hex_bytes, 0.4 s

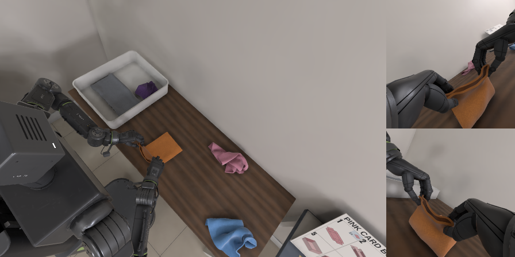R -74 928 283, -10 83 54, 37 -47 80, 4, tips 13 32 104, 18 49 105, 4 48 105, -11 44 102, -24 46 92. L -144 928 365, 54 84 -8, -80 47 -37, 4, tips 13 -31 104, 17 -49 105, 3 -48 105, -10 -44 103, -23 -46 92. Base. Camera 1828, 11 89 45, 99 -13 0

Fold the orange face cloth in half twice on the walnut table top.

77293E7E79F68C19D9FFF8048197FE7F97F08008008008008008008008008008007AA6A780C5E2891679FFF80A7C27EE8038277F57FE8178038008008007FF80C800800800800
